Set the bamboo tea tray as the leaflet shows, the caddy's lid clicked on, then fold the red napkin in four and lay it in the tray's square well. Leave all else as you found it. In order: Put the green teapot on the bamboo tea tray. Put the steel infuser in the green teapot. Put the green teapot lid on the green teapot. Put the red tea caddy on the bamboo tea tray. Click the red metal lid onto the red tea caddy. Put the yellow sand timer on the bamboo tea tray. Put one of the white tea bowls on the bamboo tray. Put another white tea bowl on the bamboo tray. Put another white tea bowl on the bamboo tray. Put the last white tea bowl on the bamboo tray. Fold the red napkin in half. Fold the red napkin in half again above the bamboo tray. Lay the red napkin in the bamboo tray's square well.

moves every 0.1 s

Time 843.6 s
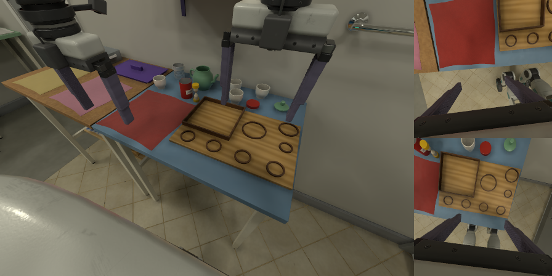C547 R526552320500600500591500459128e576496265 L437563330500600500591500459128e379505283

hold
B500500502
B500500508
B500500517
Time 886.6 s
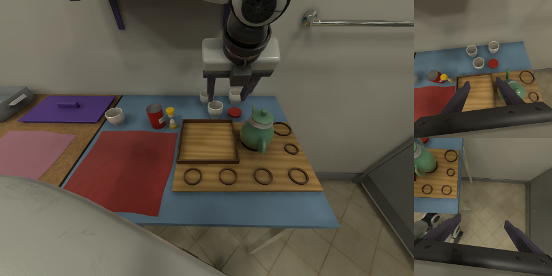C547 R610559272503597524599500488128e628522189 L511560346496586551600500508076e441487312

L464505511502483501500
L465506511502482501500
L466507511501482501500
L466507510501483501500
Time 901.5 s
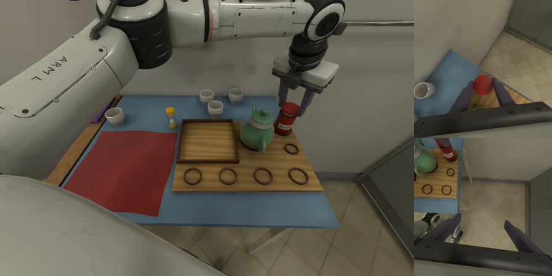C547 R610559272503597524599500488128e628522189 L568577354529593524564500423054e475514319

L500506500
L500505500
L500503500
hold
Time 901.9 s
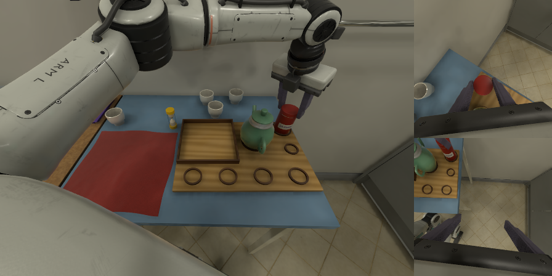C547 R610559272503597524599500488128e628522189 L568578354529593524564500423054e475515319

hold
L500500500
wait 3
L500500500500500500515
hold
hold
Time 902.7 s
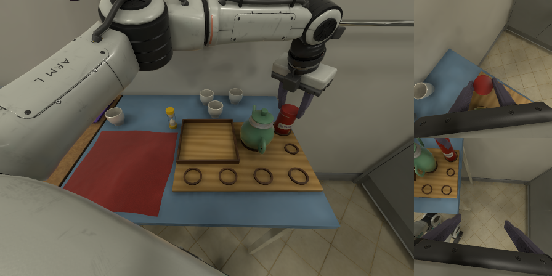C547 R610559272503597524599500488128e628522189 L568578353529593524564500423069e475515319

hold
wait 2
L500499500
L500494500
L500490500
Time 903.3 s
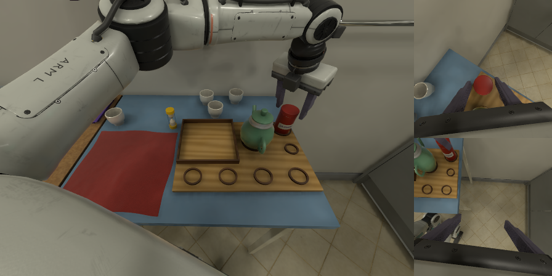C547 R610559272503597524599500488128e628522189 L568577353529593524564500423069e475515319

L502489499
L503491498
L501495498
hold
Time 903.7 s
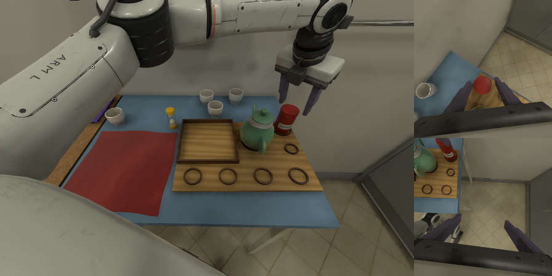C547 R610559272503597524599500488128e628522189 L568573353529593524564500423069e476513318

hold
hold
L500500501500500500460
L500500501500500500460
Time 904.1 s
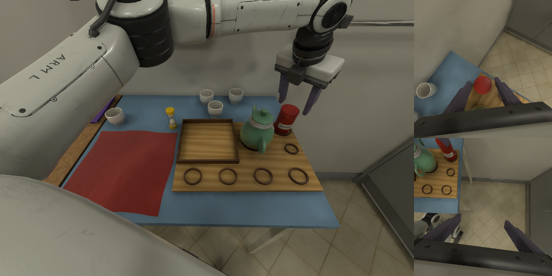C547 R610559272503597524599500488128e628522189 L568573353529593524564500423069e476513318

L500501500500500500460
hold
L500500500500500500460
L500500500500500500481
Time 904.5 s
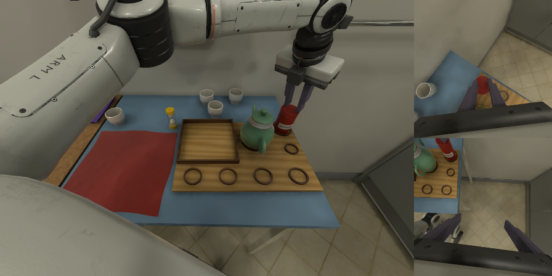C547 R610559272503597524599500488128e628522189 L568573353529593524564500423029e476513318

hold
hold
hold
hold
hold
